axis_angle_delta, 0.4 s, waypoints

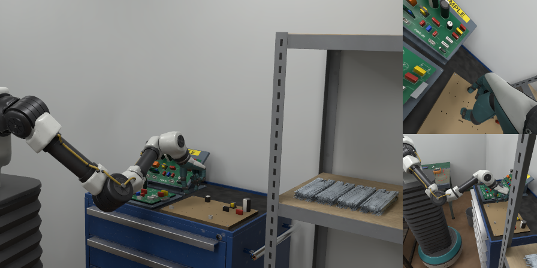R 525 -497 59, 2 -8 -100, 95 -30 4, 24, tips 15 20 124, 15 74 125, 6 44 74, -9 40 65, -21 39 59. Base. Camera -1160 -1129 590, 93 33 -18, 34 -94 3

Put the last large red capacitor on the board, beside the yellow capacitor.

position: -1.2 -6.4 -0.1; rotation: 0.14 -0.08 -0.99 29.2; gripper: 2.4; thumb: 0.0 0.0 0.0; index: 0.0 0.1 0.0; middle: 0.0 0.0 -0.1; ring: 0.0 0.0 0.0; little: 0.0 0.0 0.0
base: 0.0 0.0 0.0
